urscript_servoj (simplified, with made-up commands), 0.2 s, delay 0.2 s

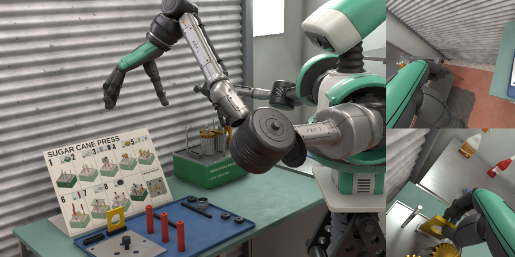R joints 39 66 -20 51 24 -103 103, 328 -750 205, 0 -4 -100, -72 -70 2, 3, tips 15 37 124, 24 55 125, 6 55 125, -10 43 55, -22 42 51. L joints 89 41 -44 95 62 -109 38, 504 207 526, 0 0 -100, -100 0 0, 96, tips 15 12 123, 21 -106 124, 4 -106 125, -13 -107 122, -28 -104 102. Torso joints 448. Base. Camera 293 1214 739, 9 -96 -26, -100 -8 -4
right: servoj([0.6773, 1.1459, -0.3494, 0.8876, 0.4266, -1.7929, 1.7981])
right: rq_move(247)
right: set_thumb([0.015, 0.037, 0.124])
right: set_index([0.024, 0.055, 0.125])
right: set_middle([0.006, 0.055, 0.125])
right: set_ring([-0.010, 0.043, 0.055])
right: set_little([-0.022, 0.042, 0.051])
left: servoj([1.5487, 0.7154, -0.7733, 1.6649, 1.0883, -1.8972, 0.6695])
left: rq_move(0)
left: set_thumb([0.015, 0.012, 0.123])
left: set_index([0.021, -0.106, 0.124])
left: set_middle([0.004, -0.106, 0.125])
left: set_ring([-0.013, -0.107, 0.122])
left: set_little([-0.028, -0.104, 0.102])
set_torso([0.448])
set_base([0.000, 0.000, 0.0000])

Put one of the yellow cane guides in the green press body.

right: servoj([0.7400, 1.1144, -0.3863, 0.8341, 0.3770, -1.7933, 1.7739])
right: rq_move(255)
right: set_thumb([0.018, 0.051, 0.119])
right: set_index([0.022, 0.046, 0.122])
right: set_middle([0.006, 0.048, 0.122])
set_base([0.000, 0.000, 0.0002])
